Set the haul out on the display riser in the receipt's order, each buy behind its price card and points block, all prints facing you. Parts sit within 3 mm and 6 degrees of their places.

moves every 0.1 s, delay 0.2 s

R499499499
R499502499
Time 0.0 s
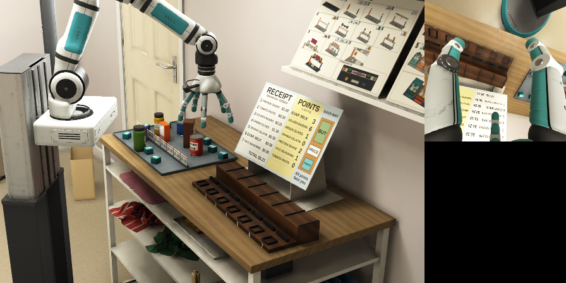C522 R494676758500600500510500599158t500410647i585472647m553573647r447573647l415472647e406562754

R498509499e500509500
R498517499e499518500
R498520499e499522500
R499519499e499521500
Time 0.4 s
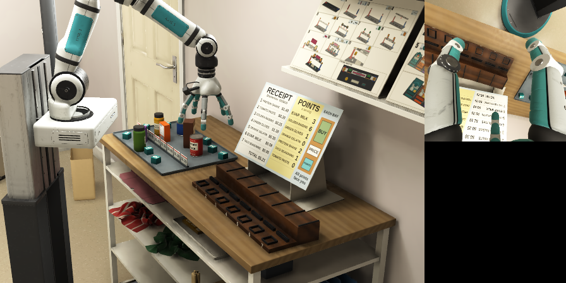C522 R493681758500600500511500599158t500410647i585472647m553573647r447573647l415472647e406566754

R499515499e499518500
R499507499e499510500
hold
hold
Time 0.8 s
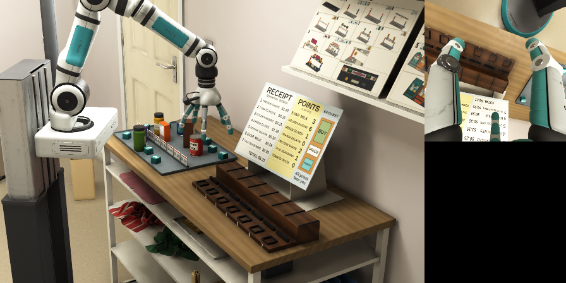C522 R494687758500600500511500599158t500410647i585472647m553573647r447573647l415472647e406573754

hold
hold
R493500505500499500500t500501500i499500500m499499500r501499500l501500500
R487500513500498500500t500504500i496501500m497496500r503496500l504501500
R481499521500496500500t500508500i493503500m496494500r504494500l507503500
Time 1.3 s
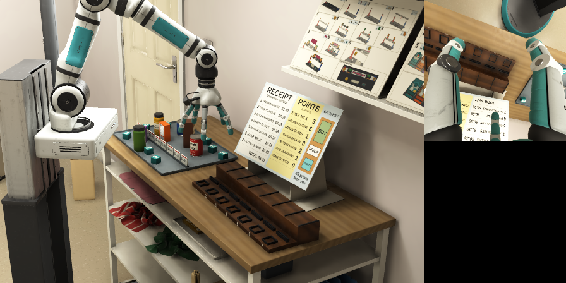C522 R493687758500600500510500599158t500410647i585472647m553573647r447573647l415472647e405573754

R476498527500495500500t500510500i491503500m494492500r506492500l509503500
R470499534501494500500t500510500i490503500m494492500r506492500l510503500
R465499540501493500500t500508500i490503500m494491500r506491500l510503500
R462499545500492500500t500506500i490503500m494491500r506491500l510503500
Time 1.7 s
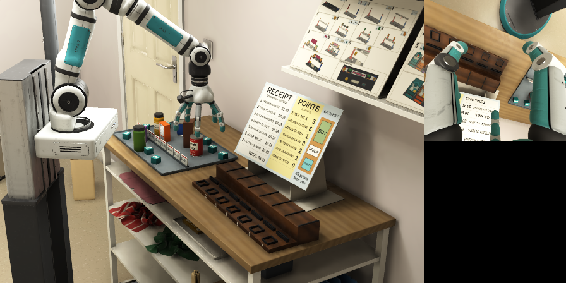C522 R485687769500600499504501600145t500419647i577475647m547565647r453565647l423475647e397571756

R460499548500492500500t500505500i496501500m498497500r502497500l504501500
R459500548501492500500t500506500i496501500m498497500r502497500l504501500
R459500548501491501500t500499500i496501500m498497500r502497500l504501500
R459500548501491501500t500507501i482506500m489485500r512485500l518506500
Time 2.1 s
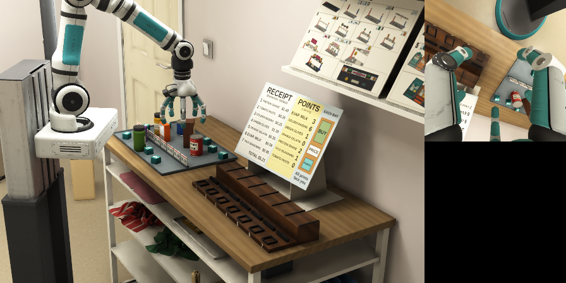C522 R468687790501600499492501600126t500428647i567478647m542557647r458557647l432478647e387569757

R459500549501491501500t500498500i499501500m499499500r501499500l501501500
R459500549501491501500t500503499
R460500549501492500500i507498499l493498499
R462500547501492500500
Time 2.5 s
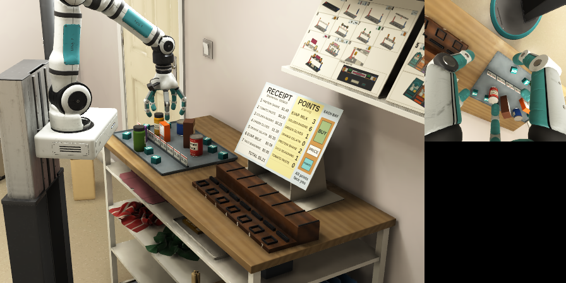C522 R450688811500600499479501598112t500431648i559481647m536550647r464550647l441481647e384569757

R464500544501492501500
R467501539501493501500
R472501535502494501500i501500500
R477501528501495501500
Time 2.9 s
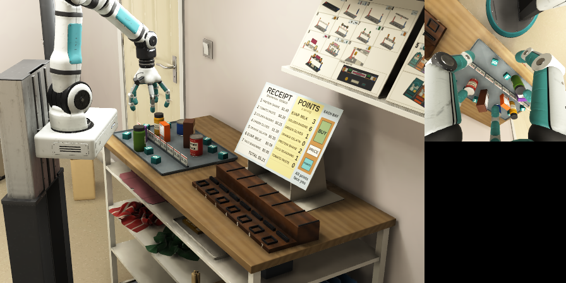C522 R433688832501600499467501594120t500432646i564479646m540555647r460555647l436479646e385569762

R481501523501496501500
R486502516501497501500
R491502511
R495501505501499500500
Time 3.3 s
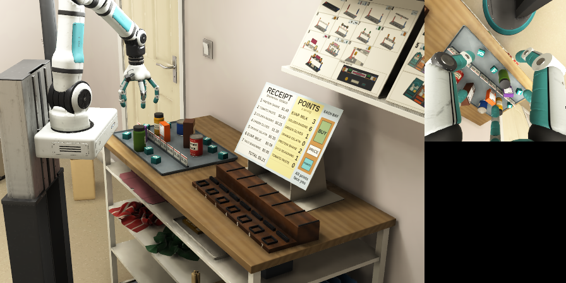C522 R423689844500600500460501592120t500432646i565479646m540555647r460555647l436479646e386570767

hold
hold
hold
hold
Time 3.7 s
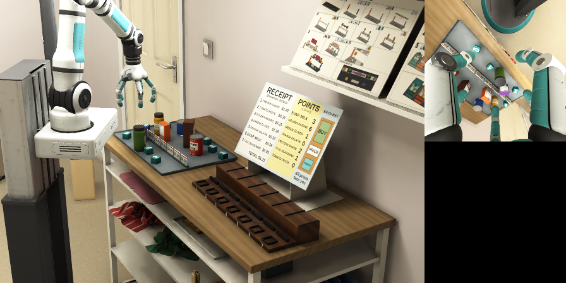C522 R421689846501600500459500591120t500432646i565479646m540555647r460555647l436479646e386570768

hold
R500499498
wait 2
R500499499
hold
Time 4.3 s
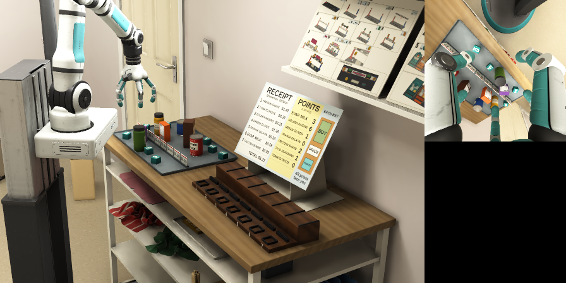C522 R422689846500600500459500591120t500432646i565479646m540555647r460555647l436479646e386570768

R500499500t500502500i498500500m500500499r500499499l502501500
R500496504500502500500t500506500i495501500m497497499r502497499l506502500
R499494509500504500500t500509500i491503500m495494500r504494500l509503500
R499500517500508500500t500510500i490503500m494492500r506492500l506502500
R499508525500511500500i495502500m497495500r504495500l505502500
R500517534500513500500i496501500m497496500r503496500l504501500
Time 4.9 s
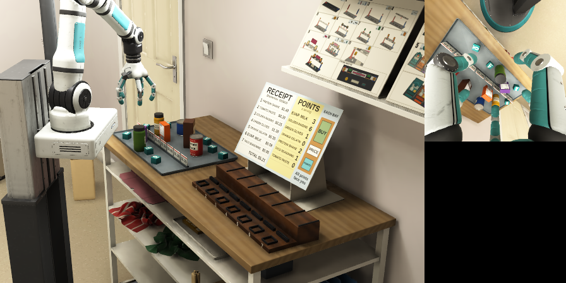C522 R421688850500600500466500594106t500440646i557481646m536550647r463550647l443482646e387571771

R500523540500516500500t500498500m498497500r502498500
R499530544501518500500t500501500
R499535547501519500500t500503500i496502500m497496500r503496500l504501500
R499538545501519500500t500501500i499500500m500499500r501499500l501500500
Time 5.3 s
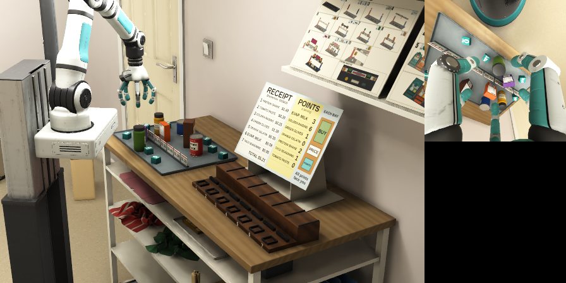C522 R421699868500600499489501599098t500442646i554482646m533546646r467546646l446483646e392578789

R499538542501518500500
R499535536501515500500t500499500m501501500r499501500l499500500
R500532529501512500500i501500500
R500528522502509500500
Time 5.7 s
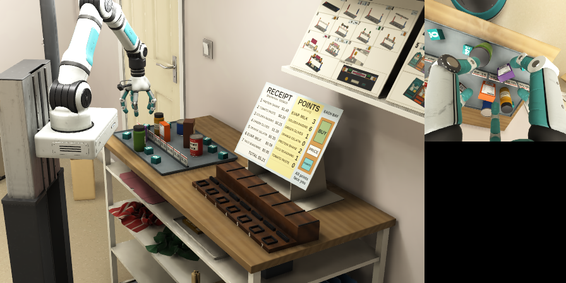C522 R421715887500600499515501599095t500444646i552483646m533545646r468545646l448483646e396591809

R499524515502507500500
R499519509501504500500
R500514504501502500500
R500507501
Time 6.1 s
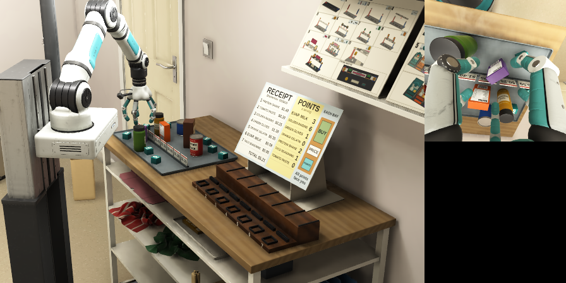C522 R420727894500600499526501597096t500444646i553483646m533545646r467545646l447483646e398600818

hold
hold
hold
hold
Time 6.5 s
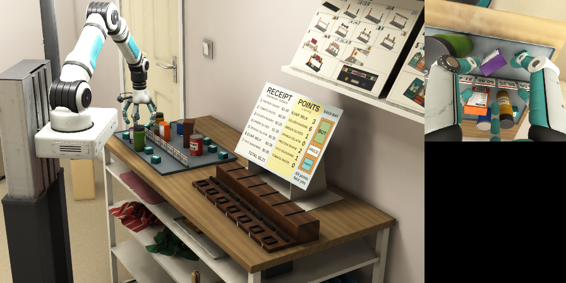C522 R420729895500600500527500596096t500444646i553483646m533545646r467545646l447483646e398601818

R500493498
R499488497
R496489495500501500500
R492494492500502500500
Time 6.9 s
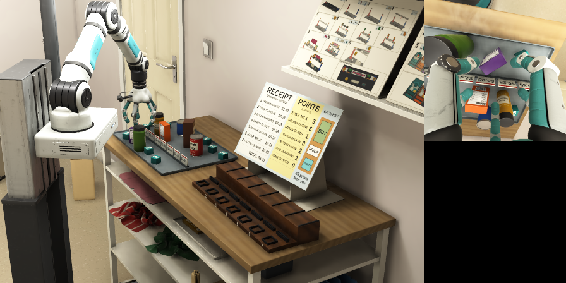C522 R420726895500600500527500596096t500444646i553483646m533545646r467545646l447483646e398600817

R490499490500502500500
R490504489
R492507492500501500500
R496507495
